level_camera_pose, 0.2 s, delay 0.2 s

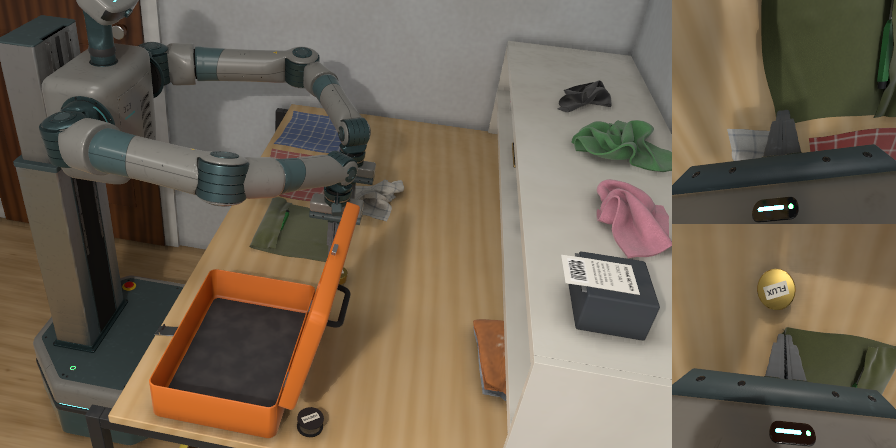R 60 1054 1377, 1 100 0, -98 0 18, 2. L 100 1051 1566, 0 100 0, -98 0 18, 0. Base. Camera 1068, 4 57 82, 100 -6 0
R515764594501600500402500518002 L525763642500600500402500518000 B500500500

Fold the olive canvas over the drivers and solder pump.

R515764594500600500402500518003 L524763641500600500402500518028
